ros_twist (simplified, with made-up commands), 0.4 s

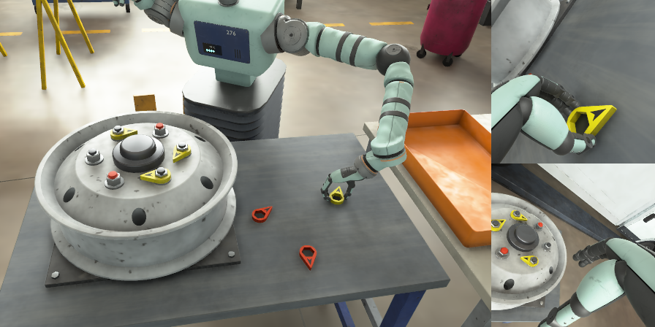R 455 -105 469, 0 0 -100, 100 0 0, 81, tips 13 -10 103, 18 89 104, 3 90 105. L 456 475 13, 0 0 -100, -30 95 0, 34, tips 13 -14 104, 17 -62 105, 3 -59 105. Base. Camera 1318 484 783, -74 -24 -63, -34 94 4

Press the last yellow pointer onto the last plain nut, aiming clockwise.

right_twist: {linear: {x: 0.000, y: 0.000, z: 0.000}, angular: {x: 0.00, y: 0.00, z: 0.00}}
right_gripper: {position: 0.081}
right_thumb: {thumb_x: 0.000, thumb_y: 0.000, thumb_z: 0.000}
right_index: {index_x: 0.000, index_y: 0.000, index_z: 0.000}
right_middle: {middle_x: 0.000, middle_y: 0.000, middle_z: 0.000}
left_twist: {linear: {x: 0.014, y: -0.021, z: 0.070}, angular: {x: -0.02, y: -0.01, z: 0.02}}
left_gripper: {position: 0.019}
left_thumb: {thumb_x: 0.002, thumb_y: 0.003, thumb_z: 0.002}
left_index: {index_x: 0.001, index_y: -0.002, index_z: 0.001}
left_middle: {middle_x: 0.000, middle_y: 0.000, middle_z: 0.000}
cmd_vel: {linear: {x: 0.000, y: 0.000}, angular: {z: 0.000}}
